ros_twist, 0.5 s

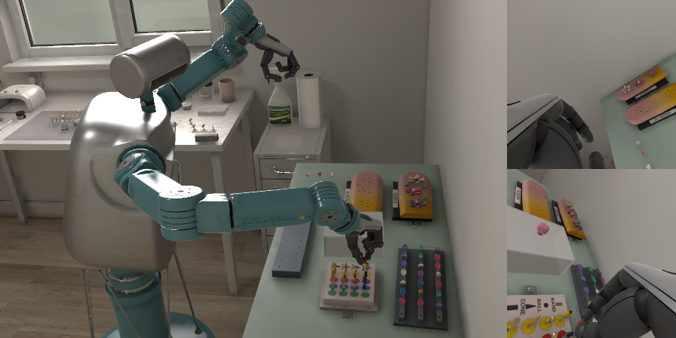R 612 -462 93, 5 3 -100, 89 46 6, 0, tips 15 35 124, 16 55 125, 7 44 71. L 515 83 336, 0 0 -100, -100 0 0, 7, tips 18 -31 106, 18 -63 108, 7 -43 74. Base. Camera 338 -1524 879, 4 89 -45, 99 -9 -9

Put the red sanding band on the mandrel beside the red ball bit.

right_twist: {linear: {x: 0.007, y: -0.025, z: -0.014}, angular: {x: 0.00, y: -0.02, z: 0.00}}
right_gripper: {position: 0.000}
right_thumb: {thumb_x: 0.000, thumb_y: 0.000, thumb_z: 0.000}
right_index: {index_x: 0.000, index_y: 0.000, index_z: 0.000}
right_middle: {middle_x: 0.000, middle_y: 0.000, middle_z: 0.000}
left_twist: {linear: {x: 0.000, y: 0.000, z: 0.000}, angular: {x: 0.00, y: 0.00, z: 0.00}}
left_gripper: {position: 0.007}
left_thumb: {thumb_x: 0.000, thumb_y: 0.000, thumb_z: 0.000}
left_index: {index_x: 0.000, index_y: 0.000, index_z: 0.000}
left_middle: {middle_x: 0.000, middle_y: 0.000, middle_z: 0.000}
cmd_vel: {linear: {x: 0.000, y: 0.000}, angular: {z: 0.000}}
